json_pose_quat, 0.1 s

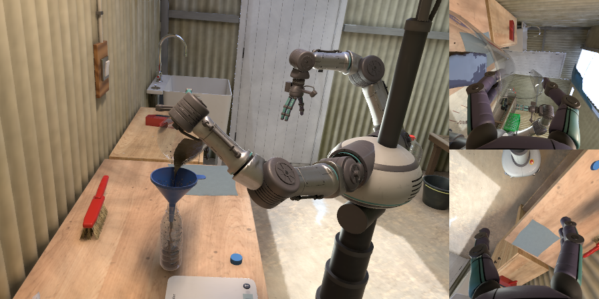R 275 9 348, 0 0 -100, 0 100 0, 83, tips 0 -50 96, 8 49 97, -8 49 97. L 334 411 423, 75 -63 -21, 11 -19 98, 41, tips 0 26 96, 8 -27 97, -8 -26 97. Camera -319 999 676, 61 -69 -38, -73 -68 8
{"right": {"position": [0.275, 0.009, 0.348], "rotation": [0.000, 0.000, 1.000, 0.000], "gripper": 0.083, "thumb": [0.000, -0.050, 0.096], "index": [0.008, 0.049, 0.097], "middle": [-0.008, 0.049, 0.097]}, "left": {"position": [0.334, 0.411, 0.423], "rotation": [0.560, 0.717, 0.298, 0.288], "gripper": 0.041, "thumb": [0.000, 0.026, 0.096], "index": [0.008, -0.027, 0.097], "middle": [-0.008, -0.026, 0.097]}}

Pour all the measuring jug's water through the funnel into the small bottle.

{"left": {"position": [0.331, 0.414, 0.425], "rotation": [0.574, 0.706, 0.296, 0.291], "gripper": 0.027, "thumb": [0.000, -0.003, 0.085], "index": [0.008, 0.000, 0.089], "middle": [-0.008, 0.000, 0.088]}}
